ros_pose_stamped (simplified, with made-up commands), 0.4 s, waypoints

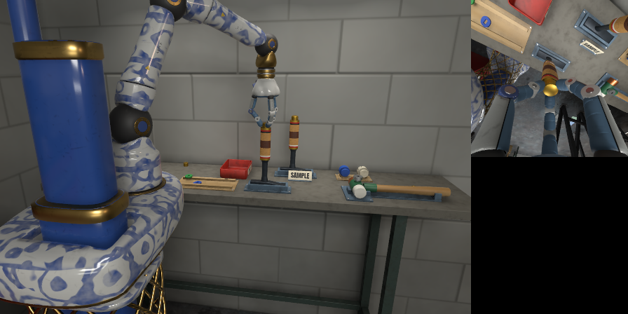R 366 -331 245, 1 -1 -100, -4 -100 1, 19, tips 0 -16 146, 17 10 146, -13 8 145. Base. Camera -684 -406 431, 95 16 -28, 17 -99 -1
pose: {position: {x: 0.3657, y: -0.3313, z: 0.2449}, orientation: {x: 1.000, y: -0.018, z: 0.005, w: 0.006}}
gripper: {position: 0.0187}
thumb: {thumb_x: 0.0000, thumb_y: -0.0163, thumb_z: 0.1457}
index: {index_x: 0.0171, index_y: 0.0103, index_z: 0.1456}
middle: {middle_x: -0.0133, middle_y: 0.0084, middle_z: 0.1453}
base: {forward: 0.0000, left: 0.0000, turn_left: 0.000}

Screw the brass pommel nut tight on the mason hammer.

pose: {position: {x: 0.3657, y: -0.3315, z: 0.2456}, orientation: {x: 0.994, y: -0.108, z: 0.003, w: 0.006}}
gripper: {position: 0.0207}
thumb: {thumb_x: 0.0000, thumb_y: 0.0117, thumb_z: 0.1277}
index: {index_x: -0.0179, index_y: -0.0107, index_z: 0.1166}
middle: {middle_x: 0.0197, middle_y: -0.0096, middle_z: 0.1183}
base: {forward: -0.0001, left: 0.0001, turn_left: 0.000}
